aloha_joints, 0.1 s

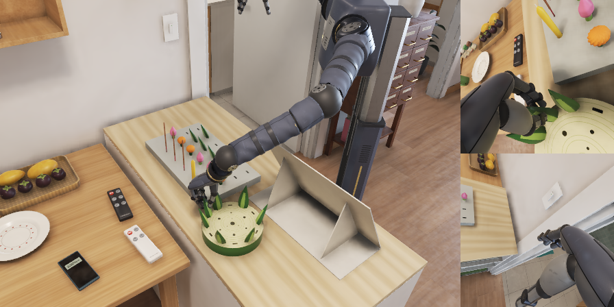R joints 145 56 -112 136 92 -78 78, 402 -181 455, 0 0 -100, 100 0 0, 96, tips 15 -12 123, 21 106 124, 4 106 125, -13 107 122, -28 104 102. L joints 65 68 -93 52 125 -42 -67, 527 593 84, -7 18 -98, -85 51 15, 6, tips 16 -36 124, 24 -57 125, 6 -57 125, -10 -41 61, -22 -40 55. Torso joints 823. Base. Camera 411 1485 959, 4 -80 -60, -100 -6 2
[1.131, 1.181, -1.629, 0.914, 2.177, -0.738, -1.168, 0.06, 0.016, -0.036, 0.124, 0.024, -0.057, 0.125, 0.006, -0.057, 0.125, -0.010, -0.041, 0.061, -0.022, -0.040, 0.055, 2.523, 0.976, -1.956, 2.371, 1.598, -1.360, 1.359, 1.00, 0.015, -0.012, 0.123, 0.021, 0.106, 0.124, 0.004, 0.106, 0.125, -0.013, 0.107, 0.122, -0.028, 0.104, 0.102, 0.823, 0.000, 0.000, 0.000]

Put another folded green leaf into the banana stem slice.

[1.134, 1.184, -1.629, 0.918, 2.173, -0.739, -1.164, 0.07, 0.016, -0.035, 0.124, 0.024, -0.058, 0.125, 0.006, -0.058, 0.125, -0.010, -0.041, 0.061, -0.021, -0.040, 0.055, 2.524, 0.977, -1.956, 2.371, 1.598, -1.360, 1.359, 1.00, 0.015, -0.012, 0.123, 0.021, 0.106, 0.124, 0.004, 0.106, 0.125, -0.013, 0.107, 0.122, -0.028, 0.104, 0.102, 0.823, 0.000, 0.000, 0.000]
